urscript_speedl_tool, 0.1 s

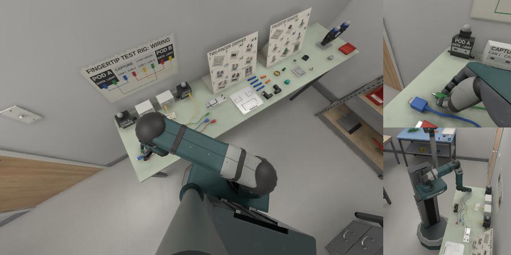R -321 879 181, -47 83 -29, -53 0 85, 2, tips 16 34 125, 16 58 127, 6 43 74. Base. Camera 894, 0 93 36, 100 0 0

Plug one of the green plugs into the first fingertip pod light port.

speedl(in_tool([0.006, 0.001, -0.008, 0.00, 0.00, 0.00]), a=5)
rq_move(255)
set_thumb([0.010, 0.070, -0.034])
set_index([0.015, -0.064, -0.034])
set_middle([0.000, 0.000, -0.010])
set_base([0.000, 0.000, 0.00])
